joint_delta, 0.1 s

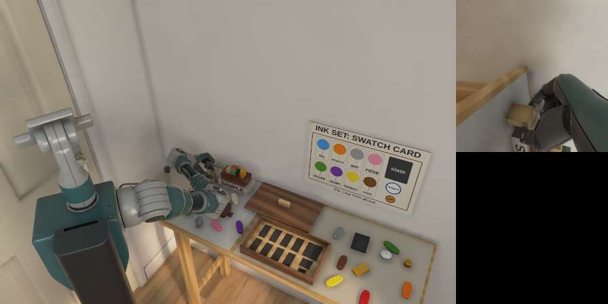R joints 32 39 -32 77 -5 -86 32, 567 -453 39, -31 -56 -76, 88 -48 -1, 19, tips 15 22 124, 16 70 126, 7 43 74, -10 41 66, -21 39 60. Torso joints 713. Base. Camera -741 -184 1177, 76 -21 -61, -31 -95 -6

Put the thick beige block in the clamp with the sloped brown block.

R500500500500500500500495t500502500i500495500m500500500r500500499l499500500
